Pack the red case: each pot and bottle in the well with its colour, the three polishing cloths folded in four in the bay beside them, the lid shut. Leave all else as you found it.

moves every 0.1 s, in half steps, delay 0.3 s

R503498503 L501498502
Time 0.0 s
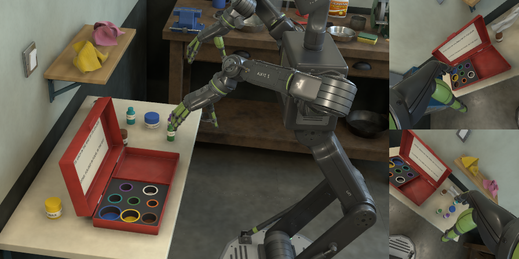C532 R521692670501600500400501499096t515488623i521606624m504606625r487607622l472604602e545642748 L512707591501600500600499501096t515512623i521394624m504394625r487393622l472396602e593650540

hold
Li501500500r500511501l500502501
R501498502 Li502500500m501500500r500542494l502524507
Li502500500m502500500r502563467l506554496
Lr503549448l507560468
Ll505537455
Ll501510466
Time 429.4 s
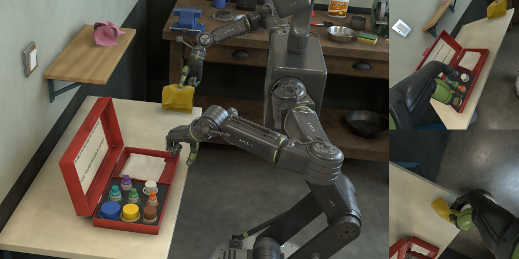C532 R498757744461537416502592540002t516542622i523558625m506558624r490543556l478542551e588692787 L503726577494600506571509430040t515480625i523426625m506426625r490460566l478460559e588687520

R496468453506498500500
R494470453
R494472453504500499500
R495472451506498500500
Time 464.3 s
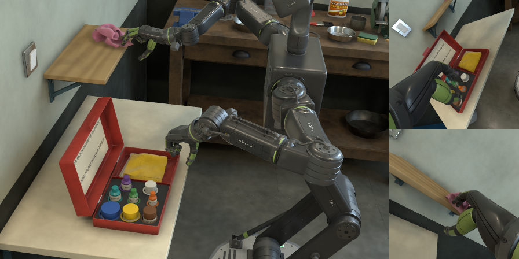C532 R453706716436576511425435513067t515506625i524588625m506588625r490540566l479539560e546671770 L503727577494600506571509430040t515480625i523426625m506426625r490460566l478460559e588687520

R504490501499500502500t500498500i500501500m500501500r500500501
R504492501499500502500i500502500r500500501l500500501e501494498
R504494501i500501500e501494498
Re502494501
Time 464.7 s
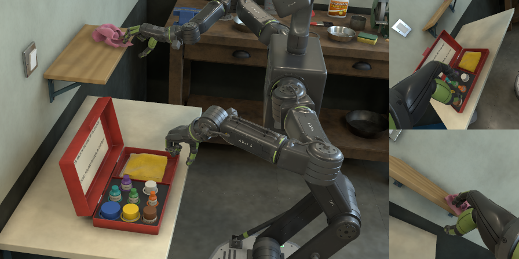C532 R454703716435575512426434512062t515509625i523586625m506586625r490540565l479539559e547670771 L503727577494600506571509430040t515480625i523426625m506426625r490460566l478460559e588687520

hold
hold
R504498501
hold
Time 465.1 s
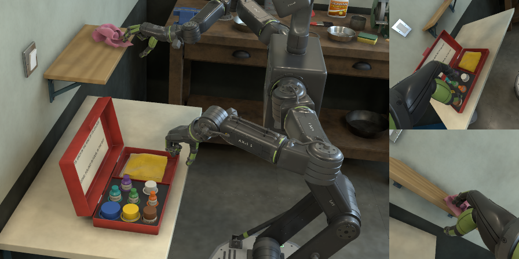C532 R454703716435575511426434512066t515506625i524587625m506587625r490540566l478539560e547669770 L503727577494600506571509430040t515480625i523426625m506426625r490460566l478460559e588687520

Ri500499500m500499500
R501498502t500506500i500496500m500496500r500500499l501500499
R501498504499498502500t500503500r499500500l501500500
R498498506r500500501
R498498506500496500500t500502499i500497500m500497500r500500501
R498498506500496500500
R498496506499496502500t500504500i500496500m500496500
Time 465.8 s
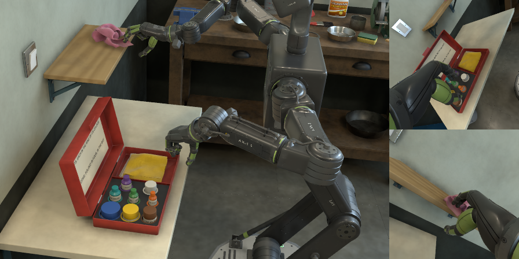C532 R454702716434574511427433512060t515510625i523584625m506584625r490540566l479539559e547669771 L503727577494600506571509430040t515480625i523426625m506426625r490460566l478460559e588687520

R498498506499496502500t500502500i500499500m500499500
R498498508501496502500t500507500i500497500m500497499r500500498l500500499
R498498508t500501500i500499500m500499500r500500499l500501500
R498496506500496500500t500506500i500496500m500496500r500500499l500500499
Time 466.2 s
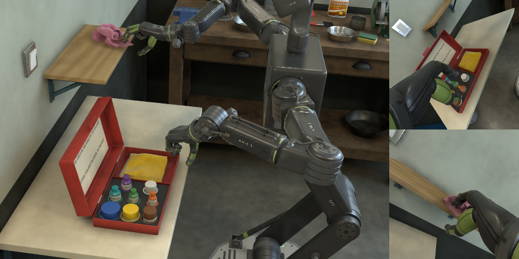C532 R453702717434574509427433510054t515512624i523581625m506581625r490540566l479539560e548670772 L503727577494600506571509430040t515480625i523426625m506426625r490460566l478460559e588687520

R498496506t500503500i500495500m500496500r500500501l500500501e506520510
R498496508499498502500t500504500i500495500m500495500e502530509
R498498508t500501500i500499500m500499500e502520507
R497498505500498500500t500506499i500498499m500498499r500500499l500500499e499512502
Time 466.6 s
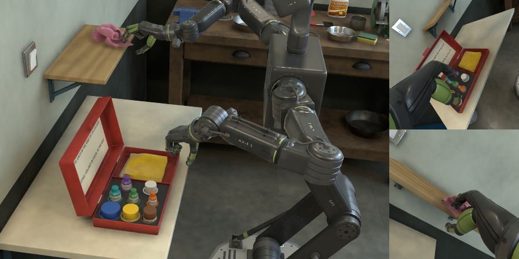C532 R452702718433574508427432508047t515516624i523578625m506578625r490540565l479539559e549670773 L503727577494600506571509430040t515480625i523426625m506426625r490460566l478460559e588687520

R497498503500498500500t500501500i500499500m500499500r500500499l500500499e501506502
R499496504t500504500i500497500m500498500
R498496506i500497501m500497501r500500501
R497496505500498500500t500504500i500496500m500496500
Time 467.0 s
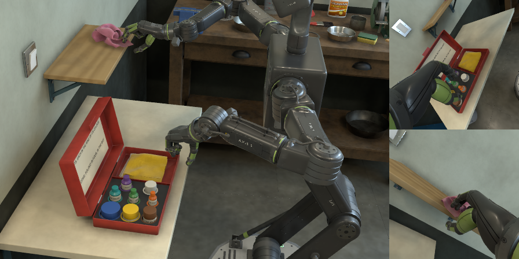C532 R451702719432573507427432507038t515521624i523574625m506574625r490540566l479539560e550675774 L503727577494600506571509430040t515480625i523426625m506426625r490460566l478460559e588687520

R497498505t500503500i500495500m500496500
R498496506t500503500i500494500m500495500
Rt500503500m500496500
R501496502t500503500i500495500m500495500
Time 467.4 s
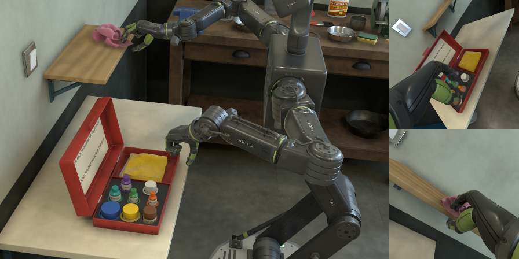C532 R450702719432573506427432506031t515524624i523570626m506571625r490540566l478539559e550675774 L503727577494600506571509430040t515480625i523426625m506426625r490460566l478460559e588687520

R501494502t500504500m500496500
Rt500504500i500496500m500495500
R504494501t500502500m500499500
R504494501t500507498i500495499m500497499r500500498l501500499
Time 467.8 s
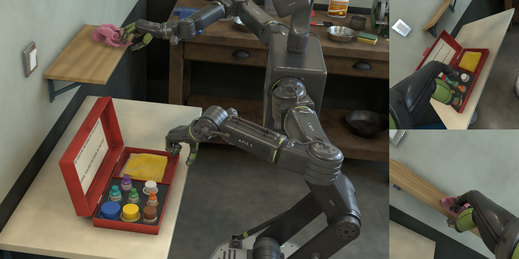C532 R449702720432573506427432506022t515528624i523564626m506565625r490540566l478539559e550675774 L503727577494600506571509430040t515480625i523426625m506426625r490460566l478460559e588687520

Rt500502499i500498499m500499499r500500499l501500500
R501496502t500507498i499496499m500496499r500500498l500500499
Rt501511497i499495498m500494498r500500497l500500497
Rt501512496i499494498m500494498
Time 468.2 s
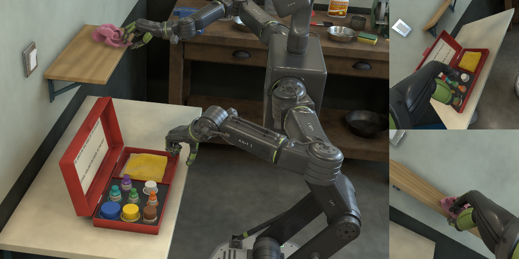C532 R449701720432573506427432506014t516531624i523560626m506561625r490540566l478539559e550675774 L503727577494600506571509430040t515480625i523426625m506426625r490460566l478460559e588687520

Rt501508498r500500497
R504498501t500503500i500497500m500498500r500500497l501501498
Rt500500501i500498500m500500501l501501498
Rt500499501r500500497l501501498
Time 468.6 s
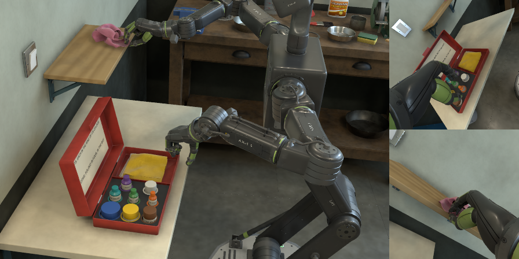C532 R449700720432573506427432506000t516541621i523555624m506556623r490540563l479539556e550675774 L503727577494600506571509430040t515480625i523426625m506426625r490460566l478460559e588687520

Rt500499501i500498500r500501498l500501498
R502498501t500499500i500499500l500501499
Rr500501501l500500501
Rt500499500m500500501l500499502
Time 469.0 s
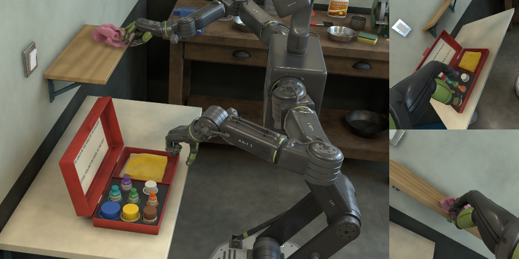C532 R449700720432573506427432506000t516540623i523555624m506555624r490540559l479540553e550675774 L503727577494600506571509430040t515480625i523426625m506426625r490460566l478460559e588687520

Rt500501500i500499500m500499500r500500503l500499503
Rt500507498i499496499m500496499r499500501l500500501
Rt501515495i499492498m499493497r499501499l500500499
Rt502517493i498491496m499492496r500501497l500501498
Rt502517493i498490496l501501498
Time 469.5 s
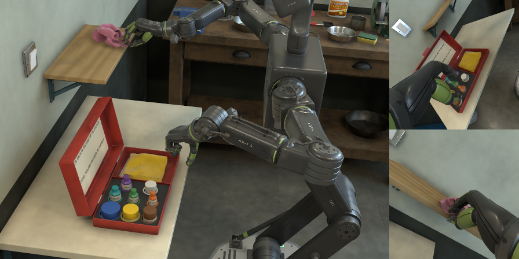C532 R449700720432573506427432506001t516539623i523554625m506555624r490541561l478540555e550675774 L503727577494600506571509430040t515480625i523426625m506426625r490460566l478460559e588687520

Rm500493497r500501497l501501498
Rl500501498
hold
Rm500492496r500501499
